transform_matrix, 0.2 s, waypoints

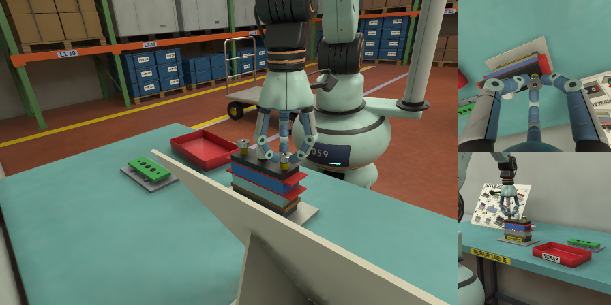R 474 33 137, 0 0 -100, 90 43 0, 20, tips 0 -18 146, 15 10 146, -16 8 145. Base. Camera 898 211 357, -74 -52 -42, -55 83 -7
matrix: -0.426 0.905 0.000 0.474 0.905 0.426 -0.003 0.033 -0.003 -0.001 -1.000 0.137; gripper: 0.020; thumb: 0.000 -0.018 0.146; index: 0.015 0.010 0.146; middle: -0.016 0.008 0.145
base: 0.000 0.000 0.000

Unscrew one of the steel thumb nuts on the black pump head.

matrix: -0.801 0.599 -0.001 0.475 0.599 0.801 -0.005 0.034 -0.002 -0.005 -1.000 0.139; thumb: 0.000 0.011 0.128; index: -0.017 -0.013 0.117; middle: 0.020 -0.008 0.118
